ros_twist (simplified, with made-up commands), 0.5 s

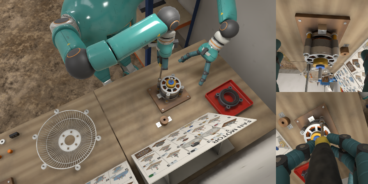R 457 -25 246, 0 1 -100, -78 63 0, 15, tips 0 -17 145, 12 15 145, -12 16 146. L 527 108 133, -13 -56 -82, 97 -24 1, 126, tips 0 75 146, 12 -74 147, -12 -74 147. Base. Camera 762 -419 930, -36 30 -88, 68 73 -3

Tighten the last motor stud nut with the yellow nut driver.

right_twist: {linear: {x: 0.002, y: -0.010, z: 0.001}, angular: {x: 0.01, y: 0.00, z: -2.21}}
right_gripper: {position: 0.000}
right_thumb: {thumb_x: 0.000, thumb_y: 0.000, thumb_z: 0.000}
right_index: {index_x: 0.000, index_y: 0.000, index_z: 0.000}
right_middle: {middle_x: 0.000, middle_y: 0.000, middle_z: 0.000}
left_twist: {linear: {x: 0.000, y: 0.000, z: 0.000}, angular: {x: 0.00, y: 0.00, z: 0.00}}
left_gripper: {position: 0.126}
left_thumb: {thumb_x: 0.000, thumb_y: 0.000, thumb_z: 0.000}
left_index: {index_x: 0.000, index_y: 0.000, index_z: 0.000}
left_middle: {middle_x: 0.000, middle_y: 0.000, middle_z: 0.000}
cmd_vel: {linear: {x: 0.000, y: 0.000}, angular: {z: 0.000}}
